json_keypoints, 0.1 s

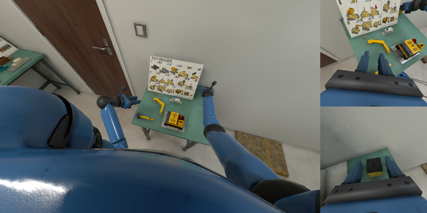R 793 -219 52, 81 -15 -57, -18 -98 0, 66. L 441 282 183, 63 -44 -64, -57 -82 0, 29. Base. Camera 94 18 805, 48 13 -87, 27 -96 0
{"right": {"points": [696.0, -201.5, 120.9, 800.4, -177.0, 52.0, 784.9, -261.4, 52.1]}, "left": {"points": [366.0, 334.8, 260.0, 427.2, 261.9, 182.9, 455.3, 302.1, 182.8]}, "base": [0.0, 0.0, 0.000]}

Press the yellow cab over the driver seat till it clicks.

{"right": {"points": [696.2, -201.5, 120.6, 797.6, -193.2, 51.7, 788.0, -245.1, 51.7]}, "left": {"points": [366.1, 334.8, 259.8, 427.3, 261.9, 182.8, 455.4, 302.1, 182.7]}}
